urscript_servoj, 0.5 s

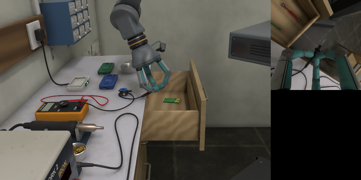R joints -49 61 95 1 54 -132, 307 363 211, -37 -14 -92, -85 45 28, 3, tips 0 -15 132, 6 4 131, -5 4 131. Torso joints 541. Camera -267 898 552, 73 -56 -39, -63 -77 -7
servoj([-0.8613, 1.0577, 1.6563, 0.0149, 0.9478, -2.3112])
rq_move(249)
set_thumb([0.000, -0.015, 0.132])
set_index([0.006, 0.004, 0.131])
set_middle([-0.005, 0.004, 0.131])
set_torso([0.541])

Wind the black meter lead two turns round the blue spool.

servoj([-0.8658, 1.0445, 1.6906, -0.0332, 0.9018, -2.3159])
rq_move(255)
set_thumb([0.000, -0.005, 0.126])
set_index([-0.004, -0.003, 0.122])
set_middle([0.006, -0.003, 0.121])
